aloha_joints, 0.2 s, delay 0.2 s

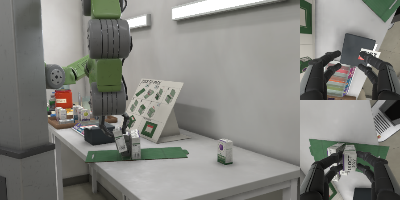R joints -49 -41 49 103 107 143 33, 294 -51 110, 21 -17 -96, -67 69 -26, 28, tips 19 -22 147, 18 22 146, -18 24 147, -18 -24 146. L joints 0 -15 65 60 124 143 109, 488 200 138, 0 0 -100, -97 25 0, 45, tips 18 31 147, 18 -31 147, -18 -31 147, -18 30 146. Torso joints 825. Base. Camera -651 -881 387, 81 58 -13, 58 -82 -2
[0.008, -0.258, 1.132, 1.053, 2.161, 2.499, 1.897, 0.36, 0.018, 0.031, 0.147, 0.018, -0.031, 0.147, -0.018, -0.031, 0.147, -0.018, 0.030, 0.146, -0.863, -0.713, 0.861, 1.803, 1.871, 2.499, 0.567, 0.22, 0.019, -0.022, 0.147, 0.018, 0.022, 0.146, -0.018, 0.024, 0.147, -0.018, -0.024, 0.146, 0.825, 0.000, 0.000, 0.000]

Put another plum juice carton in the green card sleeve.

[0.007, -0.258, 1.131, 1.053, 2.161, 2.499, 1.897, 0.36, 0.018, 0.031, 0.147, 0.018, -0.030, 0.147, -0.018, -0.031, 0.147, -0.018, 0.030, 0.147, -0.824, -0.656, 0.745, 1.809, 1.966, 2.380, 0.635, 0.11, 0.019, -0.016, 0.145, 0.018, 0.014, 0.144, -0.018, 0.017, 0.145, -0.018, -0.018, 0.144, 0.825, 0.000, 0.000, 0.000]
